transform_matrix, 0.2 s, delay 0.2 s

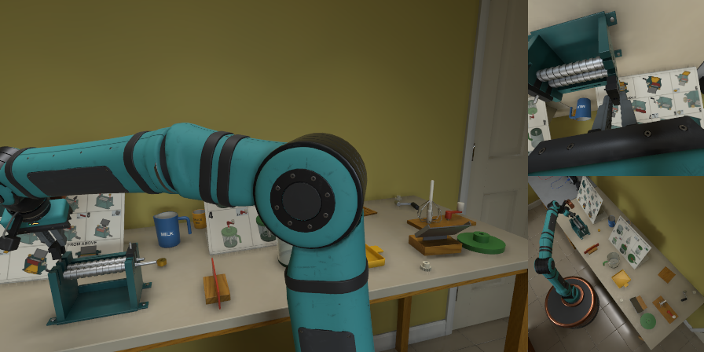R 656 344 177, 55 -18 -81, 29 96 -2, 15. Base. Camera -181 274 472, 84 -49 -23, -51 -86 -3
matrix: -0.784 0.285 0.552 0.656 0.220 0.958 -0.183 0.344 -0.581 -0.022 -0.814 0.177; gripper: 0.015
base: 0.000 0.000 0.000

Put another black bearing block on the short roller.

matrix: -0.784 0.284 0.551 0.655 0.220 0.959 -0.181 0.344 -0.580 -0.021 -0.814 0.171; gripper: 0.000
